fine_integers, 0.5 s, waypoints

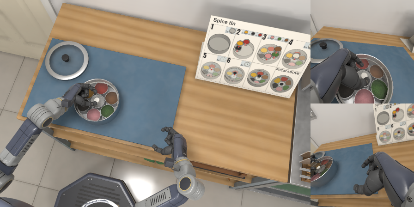R 389 -294 145, 20 74 -64, 97 -26 1, 37, tips 15 12 124, 15 82 126, 6 44 74, -10 40 66, -21 39 59. L 504 3 99, 19 -67 -72, -96 -27 0, 21, tips 15 -22 124, 15 -72 126, 6 -44 74, -10 -40 66, -21 -39 59. Base. Camera 164 -326 1212, 31 7 -95, 23 -97 0
38920,-29416,14477,-19548,-14984,-9143,3653,1450,1155,12421,1491,8226,12565,634,4391,7381,-973,4006,6587,-2150,3895,5933,50376,335,9875,20363,-15392,8302,2090,1489,-2198,12439,1498,-7198,12564,643,-4378,7376,-1002,-4047,6563,-2114,-3858,5923,0,0,0

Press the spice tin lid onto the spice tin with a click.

38925,-29400,14479,-19547,-14982,-9139,3669,1444,1118,12450,1437,8194,12563,636,4391,7391,-976,4010,6587,-2111,3944,5902,60016,12160,11289,21702,-13215,9706,2853,1447,-1643,12435,1488,-7727,12559,654,-4405,7380,-1013,-4036,6531,-2082,-3864,5932,-2,-2,-1
